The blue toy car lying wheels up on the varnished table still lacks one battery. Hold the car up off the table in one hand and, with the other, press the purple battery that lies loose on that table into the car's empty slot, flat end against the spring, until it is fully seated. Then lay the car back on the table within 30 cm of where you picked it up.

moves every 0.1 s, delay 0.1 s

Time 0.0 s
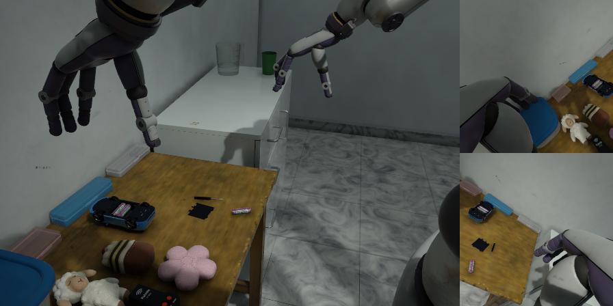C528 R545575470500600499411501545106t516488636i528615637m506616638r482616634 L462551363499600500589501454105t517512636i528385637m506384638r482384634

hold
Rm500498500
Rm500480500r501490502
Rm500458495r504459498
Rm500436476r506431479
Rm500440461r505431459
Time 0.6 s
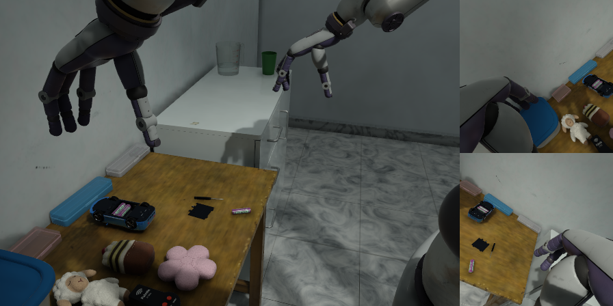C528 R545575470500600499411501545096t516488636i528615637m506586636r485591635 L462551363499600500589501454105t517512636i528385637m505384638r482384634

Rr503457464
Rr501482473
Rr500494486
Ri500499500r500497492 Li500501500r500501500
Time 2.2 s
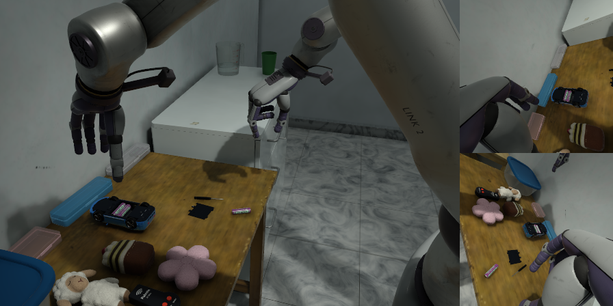C528 R522600463496599516406501467019t517522637i525578639m505536599r489531588 L446582397493600494548498413105t517510636i528388638m505386638r483387634

R484528492502476506500t500507498i499489497m500499497r500499497 L488534533499516504500
R485529493502475507500t500501500i500499500m500500499r500500499 L489536534499517504500
R488528493501476507500t500505499i500497499 L490535533499517504500
R489529492501476508500t501511498i499491498m500499497r500499497 L490536533500517505500
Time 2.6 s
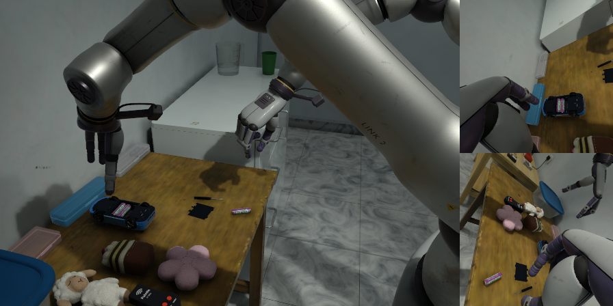C528 R514613460482597515424496435011t517526636i524572637m505536597r489530587 L440597411486599494525498403105t517510636i528388638m506386638r483387634

R490529493501477509500t500501500i500501500m500500501r500500501 L491537533501517505500
R491529493501477510500i501505501 L491537532501517506500
R492528493501478511500 L492537531501517506500
R493529492502478512500 L493538531501517506500
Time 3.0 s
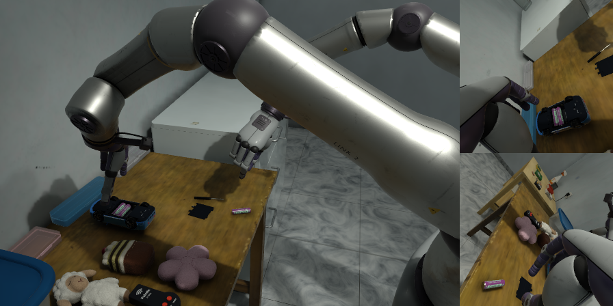C528 R509625456465593508452489413009t517529636i524573637m506536598r489530588 L436613426477597499499499400105t517510636i528388638m505386638r483387634

R494529492502479512500 L494537529502516506500
R495528491501480512500 L495536528503516507500
R496524493501483511500 L496531524502514506500
R497517495501488508500 L497523517502510505500
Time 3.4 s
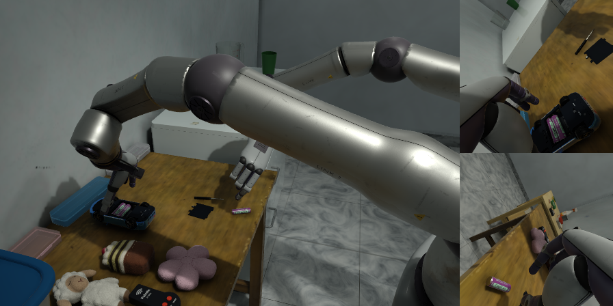C528 R506637452448585496483485403012t517528636i525575638m506536598r489530588 L433629439469595508475500403105t517510636i528388638m505386638r483387634

R499511497501493505500 L498514510502506503500
L499506504
R500501500
hold
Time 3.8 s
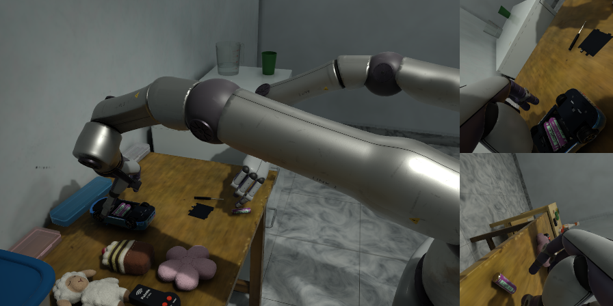C528 R505641450443582492493485401012t517528636i525575638m506536598r489530588 L432634443466593512468500405105t517510636i528388638m506386638r483387634

hold
R499501500 L500503501
R499504500 L499508503
R499509501500501500500 L499516505
R498514501 L499523506
R498514501500501500500 L499524506500501501500
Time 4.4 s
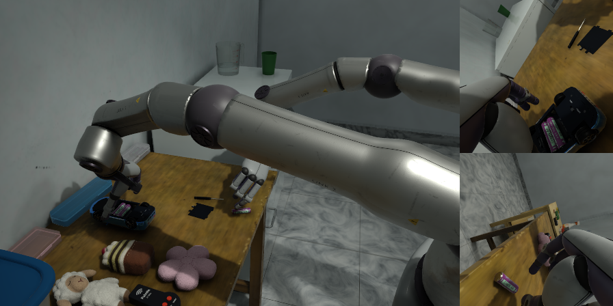C528 R505642450443582493492485401012t517528636i525575638m506536598r489530588 L432637444466593512468500405105t517510636i528388638m505386638r483387634

R499511500500501500500 L500520503
R500508500 L500514501
R500505500 L500510500
R500503501 L500506500
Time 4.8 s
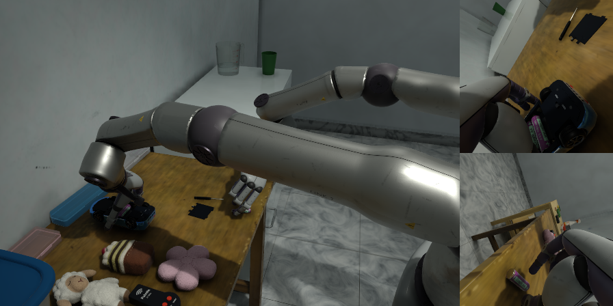C528 R504647451443582493491485402012t517528636i525575638m505536598r489530588 L432646446466593512467500406105t517510636i528388638m505387638r483387634

hold
hold
hold
R500501500
R500504500
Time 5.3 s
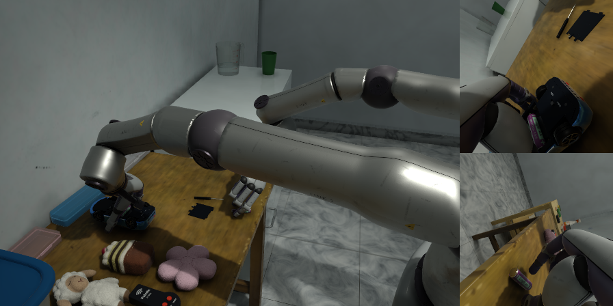C528 R504648451443582493491485402012t517528636i525575638m506536598r489530588 L432647446466593512467500406105t517510636i528388638m506386638r483387634

R500506500
R500506500
R500500500t501499501
Rt501498501
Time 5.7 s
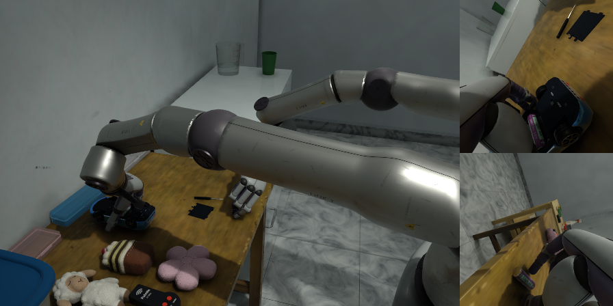C528 R504650451443582493491486401011t515528636i525575638m506536598r489530588 L432647446466593512467500406105t517510636i528388638m505386638r483387634

Rt502498501 Lt500499500
Rt501499500
hold
Lt500501500
Rt501503500i500498500 Lt500495501i500502500m500503500r500503500
Rt501504500i500497500 Lt500493501i500504500m500504500r500505500
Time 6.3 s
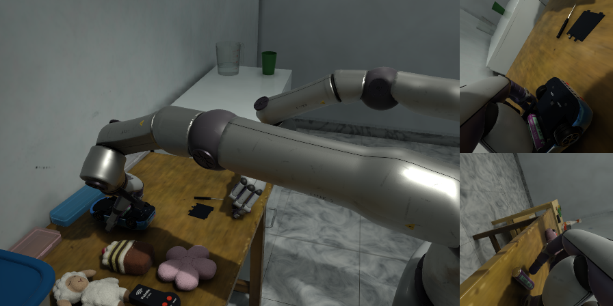C528 R504649451443582493491485401012t516527637i525575638m505536598r489530588 L432647446466593512467500406105t517510636i528388638m505386638r483387634

Ri500497500 Lt500494500m500504500
Rt501504500i500497500 Lt500502500i500504500m500504500r500505500
Rt500504500i499497500 Li500504500m500504500r500505500
Rt500504500i500497500 Li500504500m500505500r500505500
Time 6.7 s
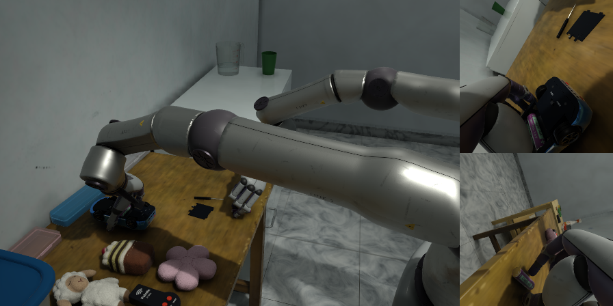C528 R504649451443582493491485401007t516531637i524572638m506536598r489530588 L432647446466593512467500406096t517504637i528392638m505391638r483392634

Rt500504500i500497500 Li500504500m500505500r500505500
Rt500504500i499496500 Li500504500m500505500r500505500
Rt500504500 Lt500501500i500504500m500505500r500505500
Rt500504500i500496500 Li500504500m500505500r500505500
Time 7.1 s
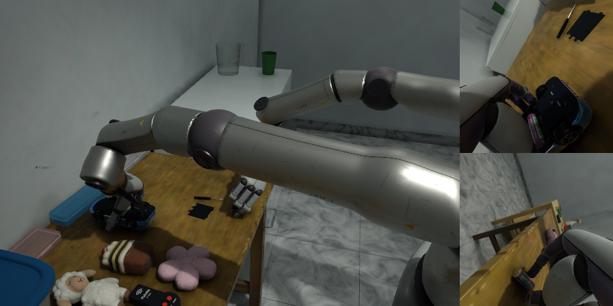C528 R504649451443582493491485402000t516535637i524568638m505536598r489530588 L432647446466593512467500406095t516508637i527397638m506397638r484398634

Rt500504500i500496500 Li500504500m500505500r500505500
Rt500505500i500496500 Li500504500m500505500r500505500
Ri500498500 Lt500499500i500504500m500505500r500505500
Rt500504498i500498499 Li500504500m500505500r500505500
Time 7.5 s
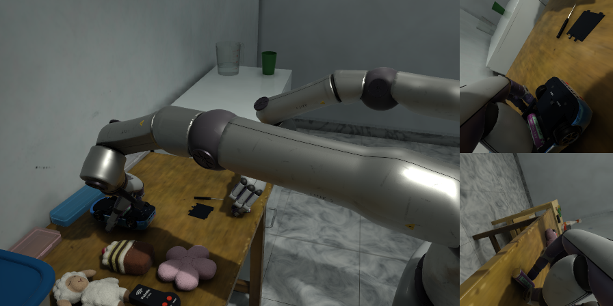C528 R504649451443582493491485402000t517537637i524564638m506537599r489530588 L432647446466593512467500406090t517509637i527402638m506403638r484404634

Rt500509497i499493497m500498496r500499496 Li500504500m500505500r500505500
Rt501513496i499489496m500498495r500498495 Li500504500m500505500r500505500
Rm500498495 Li500504500m500505500r500505500
Rt501512496m500498495r500499495 Li500504500m500505500r500505500
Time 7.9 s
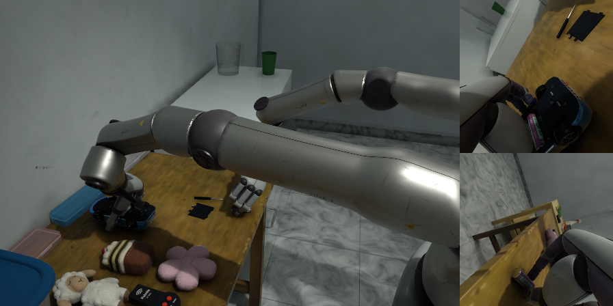C528 R504649451443582493491485402000t517539637i523563637m505536597r489530585 L432647446466593512467500406083t517508637i526407638m505409638r485410634

Ri499490496m500498495r500499495 Li500504500m500505500r500505500
Rm500498495r500499495 Li500505500m500506500r500499500
Rm500498495r500499495 Li500505500m500506500r500499500
Rm500498495r500499495 Li500505500m500506500
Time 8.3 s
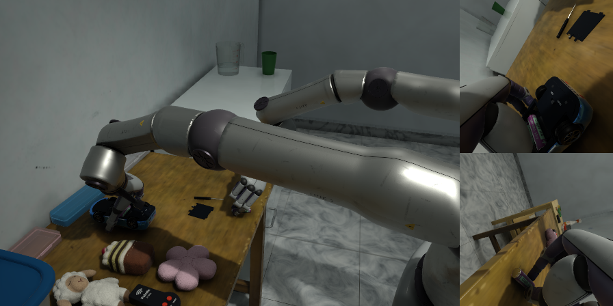C528 R504649451443582493491485402000t517539636i523563637m506536595r489528579 L432647446466593512467500406078t517508637i526412638m506415638r485414634

Rm500498495r500499495 Li499505499m500500499
Rm500498495r500500495 Li499506499m500499499
Li500502500
Rm500498495r500501497 Lt500486502i500506499m500506499r500502500
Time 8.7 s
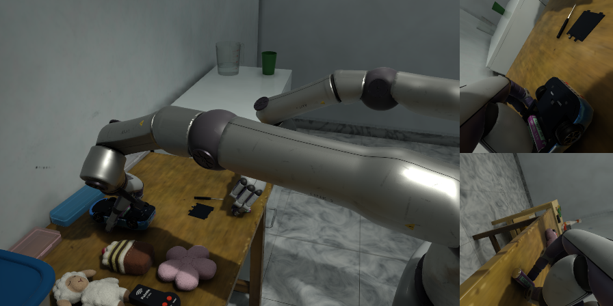C528 R504649451443582493491485402000t517539636i523563637m505534591r489527572 L432647446466593512467500406076t517509636i525417638m505416638r485413634

Lt500473503i499512498m500510498r500503500
Lt501465502i499518496m500512497r500505499
Rm500499495 Lt501471502i499519496m500512497r500505499
Lt501473501i498520495m500514496
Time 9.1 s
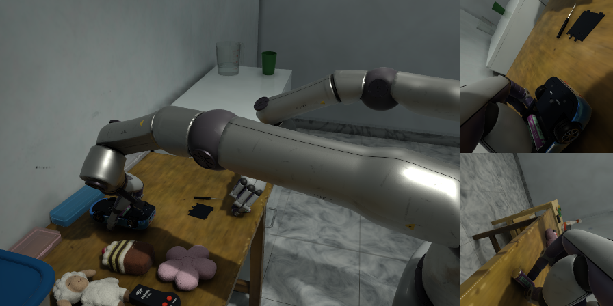C528 R504649451443582493491485402000t517539636i523563637m506533589r489528570 L432647446466593512467500406066t517500638i525417638m506417638r485415634

hold
Rm500499495
hold
R500499500m500499495 L500498500
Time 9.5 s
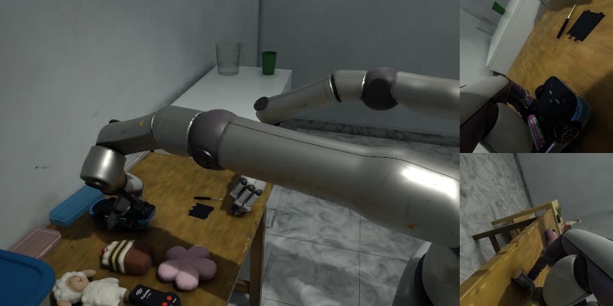C528 R504649451443582493491485402000t516540636i523563637m506533585r489528570 L432647446466593512467500406066t517500638i525417638m506417638r485415634

R500496500m500499495 L500491500
R500492500 L500483501499498500500
R500488499 L499482503496492499500
R499486498500501500500 L497486506494486498500
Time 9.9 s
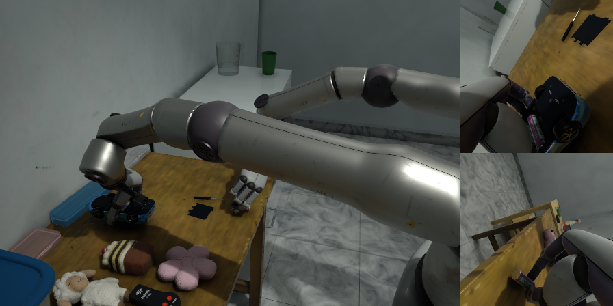C528 R504647451443582493491485402000t516540636i523563637m505532581r489528570 L432643446466593510469499405066t517500638i525417638m506417638r485415634

R498487497499504500500 L497491507494482499500
R497491496499506500500 L497495507494481500500t499474501
R497496496500507500500 L498497507495481500500
R497499495500507500500 L498498507496480500500
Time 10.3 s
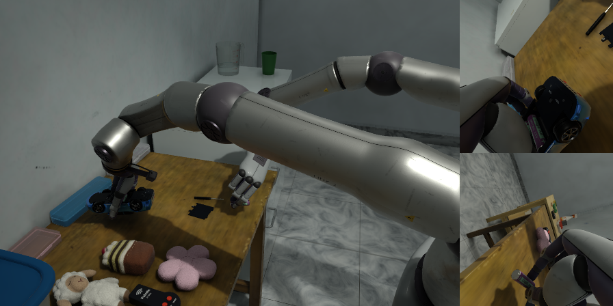C528 R503642449443582497483485403000t516540636i523563637m506532581r489528570 L431640448468594491499490400066t517500638i525417638m506417638r485415634

R497500495499507501500 L498497506497480500500
R497500495500508501500 L498498505497480500500
R497500495500508500500 L498498504498480500500
R498500495500507500500 L499499504499480501500
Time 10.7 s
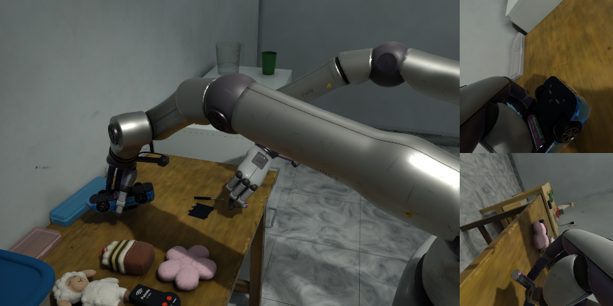C528 R502643447442582504472484405000t516540636i523563637m505532581r489528570 L430639450474594479528486405066t517500638i525417638m506417638r485415634

R498499496500507500500 L501499503500481502500
R497499495500507500500 L503500501500481502500
R497500494500508500500 L503501499501480503500
R498501495500508500500 L504502499502480504500
